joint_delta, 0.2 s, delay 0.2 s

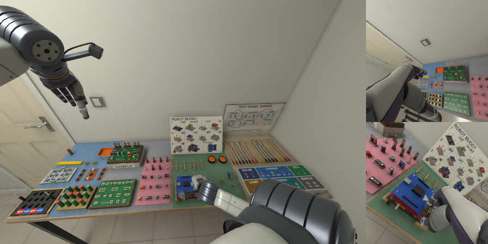R joints -28 33 -9 127 -7 -71 58, 344 -314 91, -1 -1 -100, 88 -47 0, 10, tips 14 28 124, 16 64 126, 7 44 69, -10 40 61, -22 40 55. L joints 107 12 -74 78 68 -96 61, 612 -9 590, 0 0 -100, -100 0 0, 96, tips 15 12 123, 21 -106 124, 4 -106 125, -13 -107 122, -28 -104 102. Torso joints 858. Base. Camera 119 -54 787, 65 -50 -57, -61 -80 0

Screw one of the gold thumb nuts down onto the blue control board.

R500835421444821874232493t501505500i499496500m499500505r500500505l500499505 L499501500499500501499500 B500500500
